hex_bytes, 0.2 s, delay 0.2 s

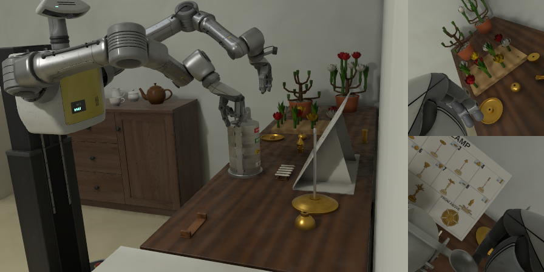R 79 310 1352, 0 100 0, 92 0 -39, 8, tips 16 33 134, 17 68 135, 7 47 80, -11 43 71. L 238 252 1683, 0 100 0, -39 0 -92, 39, tips 14 -23 134, 25 -79 135, 7 -79 135, -11 -80 131. Base. Camera 531, -2 25 97, 100 7 0

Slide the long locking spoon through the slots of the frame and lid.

7738017B6800800800E6A8027E480180181D8018008008008008008008007FC8028008008009F0800800800800800800800800800800800800800800800
